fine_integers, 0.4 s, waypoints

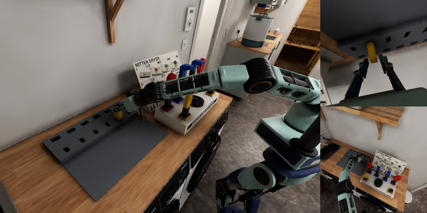R 383 773 103, 62 45 -64, -59 81 0, 40. Base. Camera -300 810 604, 76 -29 -58, -29 -95 9
38273,77298,10296,-7099,21769,3286,3972,0,0,0

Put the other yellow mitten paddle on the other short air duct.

38924,77746,8567,-7195,21793,3319,87,41,-69,0
